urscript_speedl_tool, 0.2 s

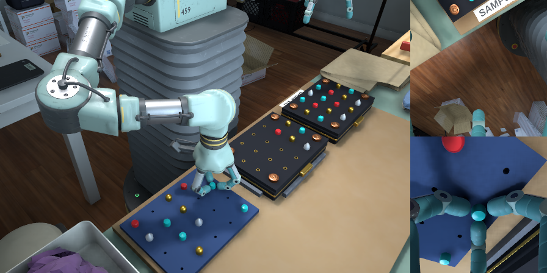R 21 625 549, 0 100 0, 69 0 72, 22, tips 0 -18 133, 17 9 132, -16 9 132. L 354 357 1014, 0 100 0, -70 0 -72, 142, tips 0 82 147, 71 -41 147, -71 -41 147. Base. Camera 661, 0 64 76, 100 -1 0

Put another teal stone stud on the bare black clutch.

speedl(in_tool([0.002, 0.002, 0.010, 0.00, 0.00, 0.00]), a=5) # right
rq_move(230) # right
set_thumb([0.000, 0.009, 0.000]) # right
set_index([-0.007, -0.003, 0.000]) # right
set_middle([0.007, -0.003, 0.000]) # right
speedl(in_tool([0.000, 0.000, 0.000, 0.00, 0.00, 0.00]), a=5) # left
rq_move(0) # left
set_thumb([0.000, 0.000, 0.000]) # left
set_index([0.000, 0.000, 0.000]) # left
set_middle([0.000, 0.000, 0.000]) # left
set_base([0.000, 0.000, 0.00])
